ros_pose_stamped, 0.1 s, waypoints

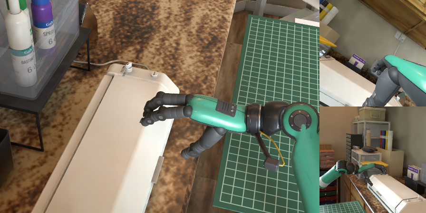R 571 -350 190, 65 0 -76, 76 0 65, 101, tips 21 -3 154, 30 119 155, 6 119 155. Camera 479 317 897, 13 -72 -68, -97 -23 7
pose: {position: {x: 0.5713, y: -0.3502, z: 0.1903}, orientation: {x: 0.663, y: 0.662, z: 0.246, w: 0.247}}
gripper: {position: 0.1010}
thumb: {thumb_x: 0.0213, thumb_y: -0.0026, thumb_z: 0.1537}
index: {index_x: 0.0299, index_y: 0.1186, index_z: 0.1545}
middle: {middle_x: 0.0058, middle_y: 0.1191, middle_z: 0.1546}

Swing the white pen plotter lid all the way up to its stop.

pose: {position: {x: 0.5701, y: -0.3518, z: 0.1328}, orientation: {x: 0.644, y: 0.639, z: 0.297, w: 0.298}}
gripper: {position: 0.1018}
thumb: {thumb_x: 0.0214, thumb_y: -0.0032, thumb_z: 0.1537}
index: {index_x: 0.0298, index_y: 0.1190, index_z: 0.1544}
middle: {middle_x: 0.0058, middle_y: 0.1194, middle_z: 0.1546}
